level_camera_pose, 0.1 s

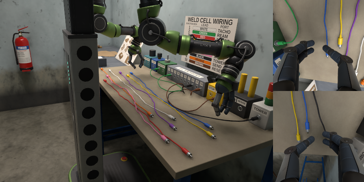R 342 362 724, 2 100 1, 81 -2 59, 20, tips 0 -19 145, 12 19 147, -12 18 146. L 13 362 1402, 19 98 3, -96 19 -21, 22, tips 0 20 145, 12 -19 147, -12 -19 147. Base. Camera 436, 1 37 93, 100 -2 0
R586591431502600501581498559020t500500500i500500500m500500500 L503590600519598503404519479022t500500500i500500500m500500500 B500500500

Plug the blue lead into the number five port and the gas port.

R578596431501600501589499545021 L495596609512599504407512464022
